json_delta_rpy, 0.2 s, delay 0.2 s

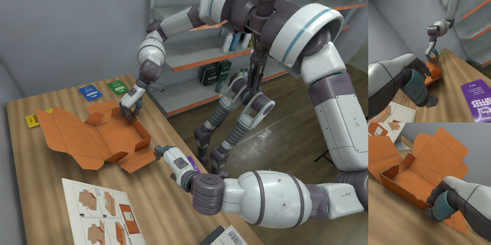R 569 -161 834, 2 0 -100, 99 12 2, 0, tips 22 46 152, 30 64 153, 7 63 154. L 573 199 910, 4 -40 -92, -9 91 -40, 68, tips 21 -14 153, 30 -102 155, 6 -102 154. Base. Camera 804 499 1562, -46 -51 -73, -83 54 14

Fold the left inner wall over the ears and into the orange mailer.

{"right": {"position": {"x": -4.4, "y": -0.6, "z": -0.2}, "thumb": {"thumb_x": -1.0, "thumb_y": -12.0, "thumb_z": 4.0}, "index": {"index_x": 0.9, "index_y": 8.2, "index_z": 3.0}, "middle": {"middle_x": 0.0, "middle_y": 6.1, "middle_z": 3.0}}}
